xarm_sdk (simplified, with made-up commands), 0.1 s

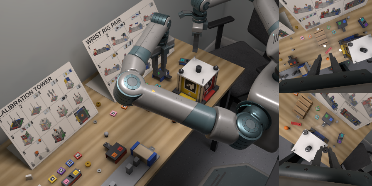R 524 -186 218, 0 0 -100, 46 -89 0, 24. L 541 101 258, 0 0 -100, -24 -97 0, 34. Base. Camera -118 1027 1275, 45 -54 -71, -78 -62 -3
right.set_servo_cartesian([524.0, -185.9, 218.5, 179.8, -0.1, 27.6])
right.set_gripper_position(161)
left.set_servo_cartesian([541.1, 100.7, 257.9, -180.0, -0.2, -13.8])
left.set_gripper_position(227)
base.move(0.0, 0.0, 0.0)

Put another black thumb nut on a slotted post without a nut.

right.set_servo_cartesian([520.9, -182.2, 202.5, 180.2, 0.2, 29.7])
right.set_gripper_position(3)
left.set_servo_cartesian([541.3, 100.7, 257.8, -180.0, -0.2, -13.8])
base.move(0.0, -0.1, 0.0)
